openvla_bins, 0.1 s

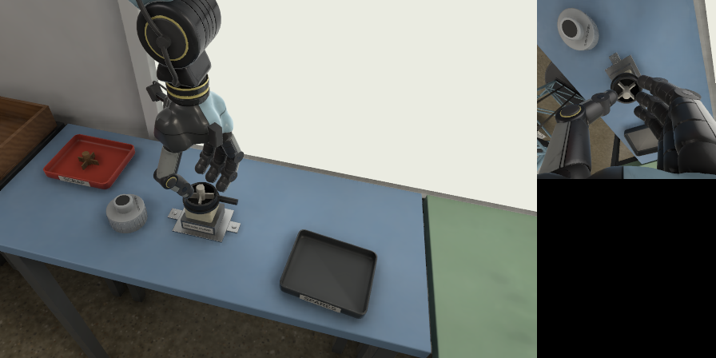R -123 1 671, -5 69 72, 71 -48 52, 31, tips 0 -28 176, 30 26 178, 0 26 178, -30 26 178. Camera 605, 5 -70 -72

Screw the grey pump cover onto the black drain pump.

122 123 122 129 116 116 86 128 125 128 128 131 128 128 131 128 128 131 128
